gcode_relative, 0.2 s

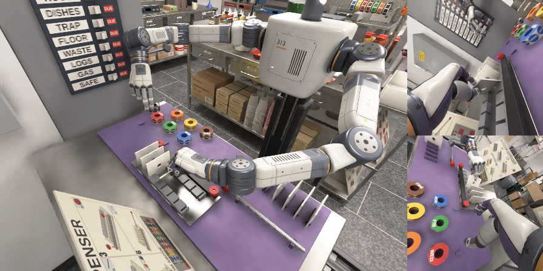R 603 -288 165, 0 0 -100, 53 85 0, 72, tips 15 3 124, 23 90 125, 7 90 126, -10 40 66, -21 39 60. L 713 -11 89, 43 -51 -74, -3 81 -58, 0, tips 16 -41 125, 17 -55 125, 6 -45 63, -10 -43 56, -22 -42 50. Base. Camera 930 323 568, -55 -53 -65, -71 70 4

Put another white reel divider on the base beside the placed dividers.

T1 G91 G1 X0.0 Y0.0 Z0.0 A0.0 B0.0 C0.0 S71.4
T2 G91 G1 X-0.3 Y-6.7 Z3.1 A6.5 B0.4 C0.1 S0.0
